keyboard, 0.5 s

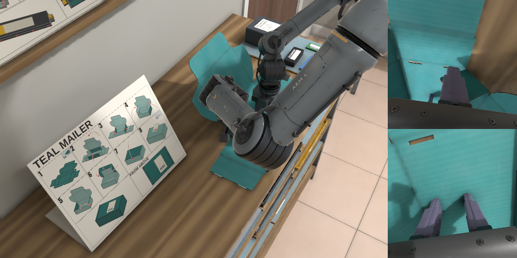R 238 1007 1026, 0 100 0, 83 0 -56, 40. L 128 950 886, 14 97 22, -84 0 55, 0. Base. Camera 1872, -1 72 69, 100 1 0

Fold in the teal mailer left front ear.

L> d55 r28 s61 i2 q2 j6
